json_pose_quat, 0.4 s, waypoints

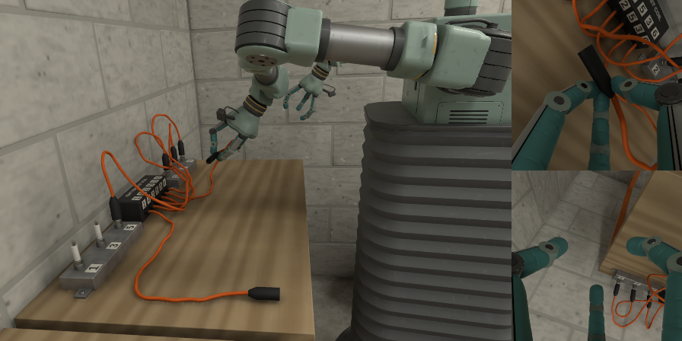R 433 -421 187, 54 -10 -84, 14 99 -3, 70, tips 0 -43 147, 37 22 147, -37 21 147. L 577 56 147, 58 8 -81, 82 -6 58, 7, tips 0 24 144, 4 1 147, -4 4 146. Base. Camera 270 898 425, 23 -91 -34, -97 -23 -4
{"right": {"position": [0.433, -0.421, 0.187], "rotation": [0.283, 0.064, 0.956, -0.034], "gripper": 0.070, "thumb": [0.000, -0.043, 0.147], "index": [0.037, 0.022, 0.147], "middle": [-0.037, 0.021, 0.147]}, "left": {"position": [0.577, 0.056, 0.147], "rotation": [0.181, 0.683, 0.663, 0.248], "gripper": 0.007, "thumb": [0.000, 0.024, 0.144], "index": [0.004, 0.001, 0.147], "middle": [-0.004, 0.004, 0.146]}, "base": [0.000, 0.000, 0.000]}

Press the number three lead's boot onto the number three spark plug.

{"right": {"position": [0.434, -0.420, 0.187]}, "left": {"position": [0.612, 0.167, 0.157], "rotation": [0.439, 0.290, 0.822, 0.219], "gripper": 0.044, "thumb": [0.000, -0.005, 0.128], "index": [-0.037, 0.021, 0.103], "middle": [0.036, 0.021, 0.104]}}
